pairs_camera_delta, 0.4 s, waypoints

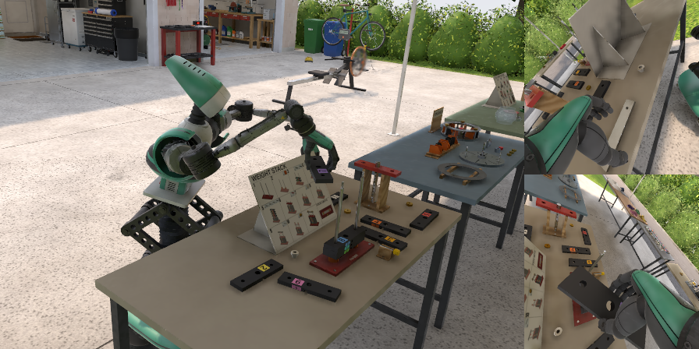R 187 -28 1585, -6 92 40, 99 -1 17, 50, tips 15 13 125, 21 79 126, 4 78 125, -13 77 122, -27 83 110. L 207 -36 2317, -9 93 36, -21 -37 90, 76, tips 15 -1 125, 21 -93 126, 4 -93 125, -12 -93 121, -28 -94 107. Base. Camera 907, 5 -93 -37

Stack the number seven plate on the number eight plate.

R: position x=-2 y=-4 z=-1 rotation rx=-0.1 ry=+0.3 rz=-0.4 grip=-15 thumb thumb_x=+2 thumb_y=+40 thumb_z=-12 index index_x=+0 index_y=-22 index_z=-4 middle middle_x=+0 middle_y=-13 middle_z=-4 ring ring_x=+0 ring_y=-5 ring_z=-1 | L: position x=-1 y=-1 z=+0 rotation rx=+0.1 ry=+0.0 rz=-0.3 grip=-1 thumb thumb_x=+0 thumb_y=+0 thumb_z=+0 index index_x=+0 index_y=+1 index_z=+0 middle middle_x=+0 middle_y=+0 middle_z=+0 ring ring_x=+0 ring_y=+0 ring_z=+0 little little_x=+0 little_y=+0 little_z=+0 | base forward=+14 left=+15 turn_left=+0.3
